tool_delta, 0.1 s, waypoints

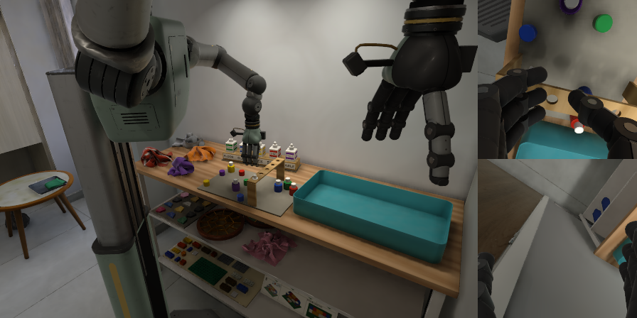R 227 159 370, 0 100 0, 0 0 100, 126, tips 0 -75 145, 23 74 147, 0 74 147, -23 74 147. L 38 495 1084, 0 100 -2, 41 1 91, 21, tips 0 20 145, 23 -19 147, 0 -18 147, -23 -19 147. Base. Camera 670, -2 41 91, 100 5 0

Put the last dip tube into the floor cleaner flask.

R501500500500500500500 L474452503499500500499t500500500i500501500m500499500r500500500 B500500499
